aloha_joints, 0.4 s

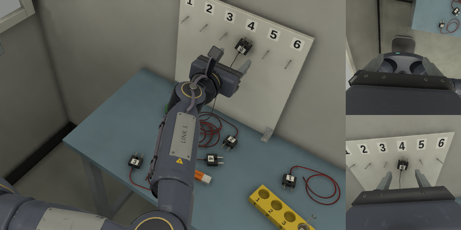R joints 71 56 81 97 -153 26 80, 661 -414 292, 99 -6 -15, -6 -100 2, 65. L joints -49 12 1 88 -13 95 51, 306 20 394, 0 0 -100, 0 -100 0, 110. Torso joints 510. Camera 8 -596 853, 57 30 -77, 51 -86 4
[-0.857, 0.218, 0.020, 1.536, -0.226, 1.660, 0.888, 1.00, 1.239, 0.974, 1.414, 1.686, -2.678, 0.454, 1.398, 0.59, 0.510]

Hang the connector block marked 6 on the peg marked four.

[-0.856, 0.219, 0.020, 1.532, -0.226, 1.662, 0.886, 1.00, 1.450, 0.991, 1.577, 1.909, -2.649, 0.522, 1.346, 0.84, 0.509]
